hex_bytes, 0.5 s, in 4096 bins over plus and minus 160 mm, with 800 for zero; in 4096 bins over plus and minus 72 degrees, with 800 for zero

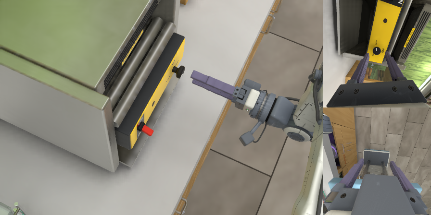R 500 794 236, 0 100 0, 90 0 -43, 80. L 108 919 534, -90 0 43, -15 -94 -31, 48. Camera 1948, 3 89 45, 100 -3 0

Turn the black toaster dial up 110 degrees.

800800800800800800000803804995800800800733
